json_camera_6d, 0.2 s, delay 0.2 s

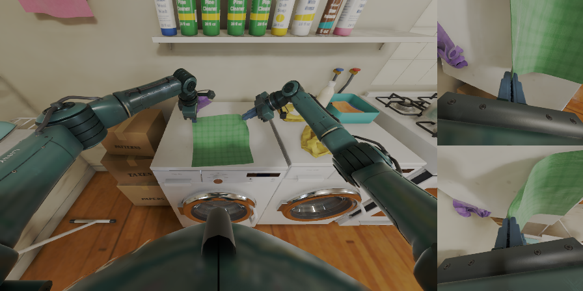R 121 -130 657, -68 29 67, -2 91 -41, 2. L -109 -119 658, 0 42 91, -1 91 -42, 2. Base. Head 0 45. Camera 1358, 0 -71 -71
{"right": {"position": [0.121, -0.130, 0.657], "rotation": [0.733, 0.291, 0.614, -0.020, 0.912, -0.409], "gripper": 0.002}, "left": {"position": [-0.109, -0.119, 0.658], "rotation": [1.000, 0.010, -0.005, -0.011, 0.908, -0.419], "gripper": 0.002}, "base": [0.000, 0.000, 0.000], "head": [0.000, 0.784]}

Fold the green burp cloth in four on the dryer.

{"right": {"position": [0.121, -0.133, 0.662], "rotation": [0.733, 0.277, 0.622, -0.017, 0.921, -0.390], "gripper": 0.000}, "left": {"position": [-0.110, -0.121, 0.663], "rotation": [1.000, 0.009, -0.005, -0.010, 0.917, -0.399], "gripper": 0.000}, "base": [0.000, 0.000, 0.000], "head": [0.000, 0.784]}
